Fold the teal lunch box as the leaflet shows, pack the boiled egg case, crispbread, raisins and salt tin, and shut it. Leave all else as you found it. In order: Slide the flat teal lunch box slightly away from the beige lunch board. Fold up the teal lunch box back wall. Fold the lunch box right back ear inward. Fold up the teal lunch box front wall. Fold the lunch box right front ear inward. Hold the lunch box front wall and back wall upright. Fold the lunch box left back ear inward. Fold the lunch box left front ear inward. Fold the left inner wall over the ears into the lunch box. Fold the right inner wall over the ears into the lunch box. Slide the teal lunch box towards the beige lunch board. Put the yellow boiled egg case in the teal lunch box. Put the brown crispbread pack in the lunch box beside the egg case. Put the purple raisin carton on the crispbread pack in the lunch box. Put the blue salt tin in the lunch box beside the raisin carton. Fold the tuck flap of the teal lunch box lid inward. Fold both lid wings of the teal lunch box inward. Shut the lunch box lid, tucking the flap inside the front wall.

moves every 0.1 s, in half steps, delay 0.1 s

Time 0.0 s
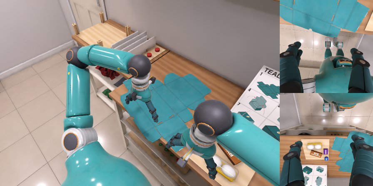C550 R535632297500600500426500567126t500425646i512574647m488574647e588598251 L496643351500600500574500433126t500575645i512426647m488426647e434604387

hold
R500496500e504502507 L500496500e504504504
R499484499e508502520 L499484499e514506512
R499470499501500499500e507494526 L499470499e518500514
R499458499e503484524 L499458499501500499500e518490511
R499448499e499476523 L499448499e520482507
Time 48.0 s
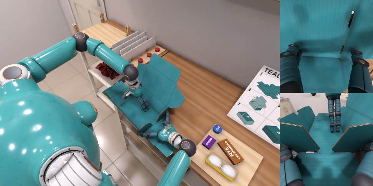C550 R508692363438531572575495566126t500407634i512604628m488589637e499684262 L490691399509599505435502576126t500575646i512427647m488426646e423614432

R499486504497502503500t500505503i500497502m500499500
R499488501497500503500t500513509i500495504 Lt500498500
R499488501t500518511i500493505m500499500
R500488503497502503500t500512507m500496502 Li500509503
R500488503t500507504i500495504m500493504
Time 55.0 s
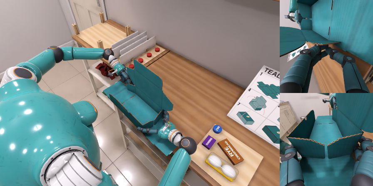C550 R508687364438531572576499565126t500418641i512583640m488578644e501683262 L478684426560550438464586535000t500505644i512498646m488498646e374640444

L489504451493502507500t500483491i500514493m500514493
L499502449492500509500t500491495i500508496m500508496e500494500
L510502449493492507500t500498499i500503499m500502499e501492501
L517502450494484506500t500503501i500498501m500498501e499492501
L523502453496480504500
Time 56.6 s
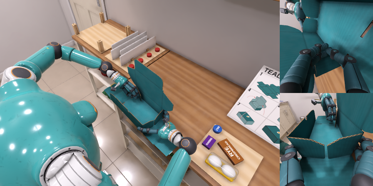C550 R508687364439531573577500564126t500418641i512583640m488579644e501683262 L487684403571550451456587524000t500507644i512497646m488498646e375634445

L464506524492514506500m500501500e477516495
L467502526494516503500t500499500e483510498
L473498532499518501500
L474498536501518499500
L476494537501516496500
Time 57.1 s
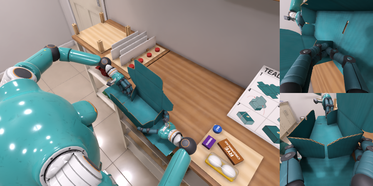C550 R508687364439531573577500564126t500418641i512583640m488579644e501683262 L478685410562550440456586526000t500506644i512498646m488498646e370638444

L473496538503516497500
L458492532508514497500
L441486527514510500500
L431484517516508501500e445458503
L431488506513506501500e441458499
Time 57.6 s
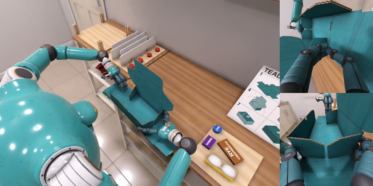C550 R508687364439531573576499565126t500418641i512583640m488579644e501683262 L467683419555553435462585537000t500506644i512498646m488498646e364636444

L432496488506504500500e439468492
L433502472e437476488
L435504461497500497500e439480483
L441508455494500494500e443484482
L456508450493500493500
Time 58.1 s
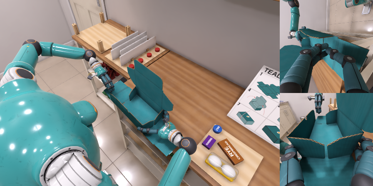C550 R508687364439531573576500565126t500418641i512583640m488579644e501683262 L448682414553556437464583543000t500506644i512498646m488498646e347627442

L473514444490500493500
L506510450
L536506462
L545502490
L539502520
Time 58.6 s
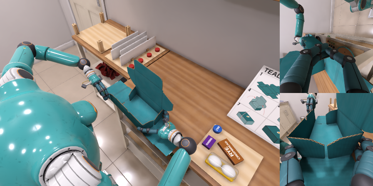C550 R508687364439531573576499565126t500418641i512583640m488579644e501683262 L446684401556550434468586538000t500506644i512498646m488498646e343630440

L536502532
L540502527
L544502517m500501499e540512510
L547502509e543510510
L548504499500502500500e545514507
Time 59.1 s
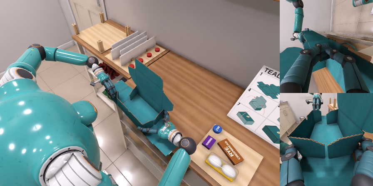C550 R508687364439531573577500564126t500419642i512583640m488579644e501683262 L457685407556550434468587538000t500506644i512498646m488498646e353635442

L548502490500504500500
L545502482500508500500
L542502476500514500500
L539500471500518500500
L534498464501522499500
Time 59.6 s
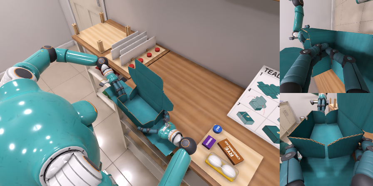C550 R508687364439531573577500564126t500419642i512583640m488579644e501683262 L469685404551550430470587540000t500506645i512498646m488498645e367639443

L526496458501524499500
L516494457500522500500e550500500
L508496469500514500500
hold
L499498499
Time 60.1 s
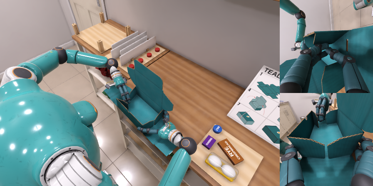C550 R508687364438531572576500565126t500419642i512583640m488579644e501683262 L475684393537550422479587545000t500507645i512498646m488498646e380641443

hold
hold
hold
L496502516500494500500
L491506533500484500500
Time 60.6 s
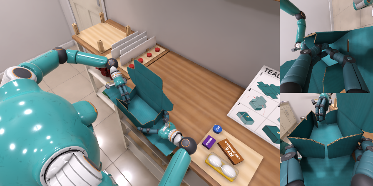C550 R508687364438531572576500565126t500418642i512583640m488579644e501683262 L475684394538550422479587545000t500506645i512498646m488498646e380641443

L484506540499480501500
L478502537499482501500
L474500533500484500500
L470498532500484500500
L468496531500484500500
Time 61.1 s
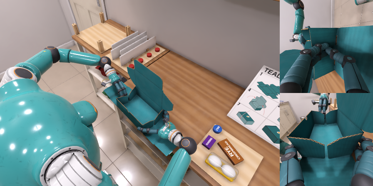C550 R508687364438531572576500565126t500418641i512583640m488579644e501683262 L469685404550550429471587541000t500506645i512498646m488498646e369640444

L468496531500486500500e452478498
L457492528499484499500
L445484525497482497500
L440484526497482497500
L441482524497484497500
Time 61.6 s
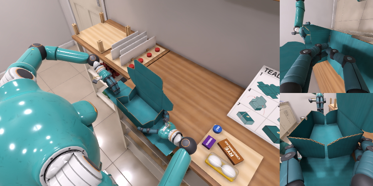C550 R508687364438531573576500565126t500418641i512583640m488579644e501683262 L457682412561548438466587535000t500506645i512498646m488498646e353634442

L461488515497490497500
L486496506499496499500
L499500501
hold
L499500499
R500500500499498501500 L486502495497488494500t500503500i500496500m500496500
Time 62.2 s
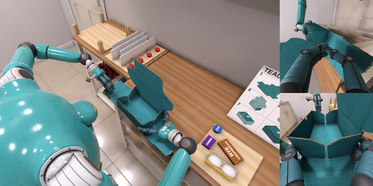C550 R508687364439531573576500565126t500418641i512583640m488579644e501683262 L451680415566547441465588531000t500506645i512498646m488498646e342630440

R501500501499496501500 L470504491494476489500t500513501i500485501m500485501
R500500500500496500500 L459504488493470485500t500521501i500481500m500476501e422510457
R500500500500494500500 L457504487493468485500t500520501i500478501m500478501e418522447
L457506487491466486500i500484500e422528440
R500500500499494501500 L459506488491466486500m500493500e423536430
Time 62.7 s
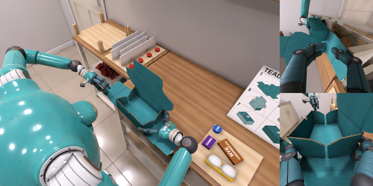C550 R508687364436531571574499567126t500418641i512583640m488579644e502683263 L443680413581537454469593520028t500524646i512480647m488478647e327632431

R500500500499494501500 L457504487493468485500e423548416
R501500501500494500500 L457506487494468486500e430554406
L472506492494478492500e454538432
L490502499
hold
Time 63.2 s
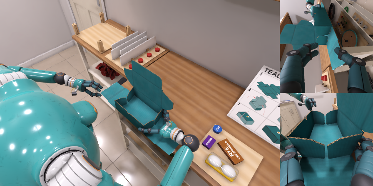C550 R508687364433531568571499570126t500418642i512583640m488579644e504682265 L433681410594524477476597506042t500530646i512471647m488471647e309642411

L500500500500500500500
hold
hold
R501502501 L501502501
R502502504 L503502503 B498499500
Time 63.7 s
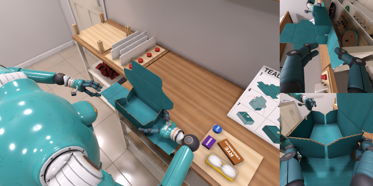C550 R508687364433531568571500570126t500418641i512583640m488579644e504682265 L433681410594524478477597505042t500530646i512471647m488471647e308642410

R503500506 L503500506 B497499500
R504500507 L504500507 B496499500
R506500508 L507500510 B495499500
R507500513 L507500513 B493498500
R509500514 L509500514 B492498500
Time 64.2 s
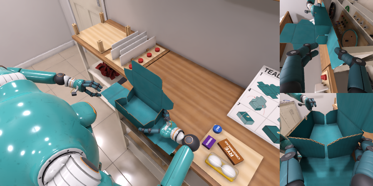C550 R508687364433531568571500570126t500418641i512583640m488579644e504681265 L433681410594524477477597505042t500530646i512471647m488471647e308643410

R510500515 L510500515 B491498500
R510500518 L512500517 B490498500
R512500519 L512502519 B489497500
R513500521 L513500521 B488497500
R515500522 L515500522 B487497500
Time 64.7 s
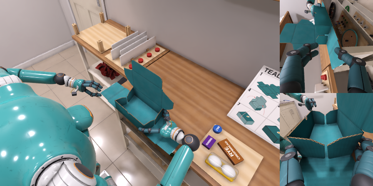C550 R508687364433531567571500570126t500418641i512583640m488579644e503680265 L433682410594524477477597505042t500530646i512471647m488471647e309644408

R516500524 L516500524 B486497500
R516500524 L516500526 B486496501
R516500526 L518500525e519498521 B485496501
R518500528 L518500525e520498519 B485496500
R518500528 L516500526 B484497500
